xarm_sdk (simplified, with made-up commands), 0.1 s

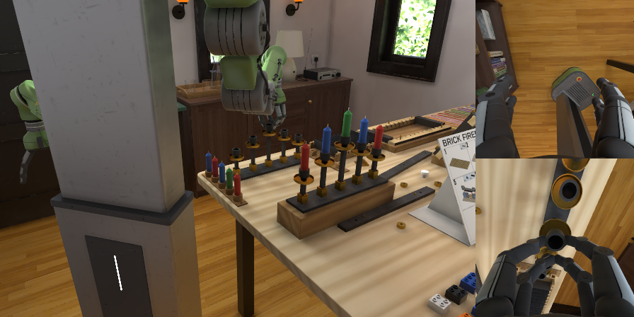R 620 -172 186, 0 0 -100, 43 90 0, 23, tips 19 -18 146, 18 21 146, -18 4 146, -18 -6 146. L 128 464 127, 0 0 -100, 70 -71 0, 126, tips 18 74 147, 18 -74 147, -18 -74 147, -18 74 147. Base. Camera -651 -423 599, 88 27 -40, 29 -96 -2
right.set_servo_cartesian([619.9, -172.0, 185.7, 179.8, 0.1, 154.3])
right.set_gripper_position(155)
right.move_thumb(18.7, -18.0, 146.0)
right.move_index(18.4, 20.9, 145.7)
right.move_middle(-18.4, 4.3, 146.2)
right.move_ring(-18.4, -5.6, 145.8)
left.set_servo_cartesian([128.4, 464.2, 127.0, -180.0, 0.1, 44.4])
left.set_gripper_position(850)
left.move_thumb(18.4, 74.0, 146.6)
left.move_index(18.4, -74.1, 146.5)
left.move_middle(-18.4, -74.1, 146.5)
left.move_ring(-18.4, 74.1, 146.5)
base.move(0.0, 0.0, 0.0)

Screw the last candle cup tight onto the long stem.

right.set_servo_cartesian([613.3, -178.4, 184.9, 179.9, 0.1, 124.8])
right.set_gripper_position(56)
right.move_thumb(18.2, -1.1, 138.6)
right.move_index(17.4, -5.8, 133.9)
right.move_middle(-18.4, -22.1, 130.3)
right.move_ring(-18.4, 18.1, 131.2)
left.set_servo_cartesian([128.6, 464.1, 127.5, -179.9, 0.1, 44.4])
